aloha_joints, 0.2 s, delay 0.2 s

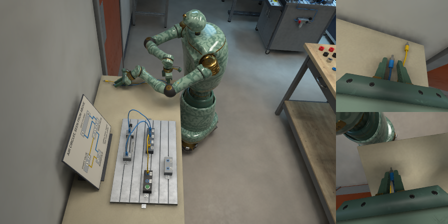R joints 91 -3 -84 105 123 -120 160, 340 92 43, -9 3 -100, 21 98 1, 12. L joints 78 10 -76 77 34 -71 -96, 712 -10 15, 80 -16 -57, -20 -98 -1, 28. Torso joints 201. Base. Camera 876 1444 1324, -26 -62 -74, -95 30 8
[1.354, 0.177, -1.334, 1.341, 0.590, -1.238, -1.682, 0.25, 1.587, -0.056, -1.467, 1.833, 2.155, -2.087, 2.793, 0.11, 0.201, 0.000, 0.000, 0.000]

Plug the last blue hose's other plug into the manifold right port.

[1.354, 0.180, -1.332, 1.346, 0.602, -1.245, -1.685, 0.00, 1.590, -0.057, -1.467, 1.834, 2.158, -2.088, 2.795, 0.00, 0.200, 0.000, 0.000, -0.001]
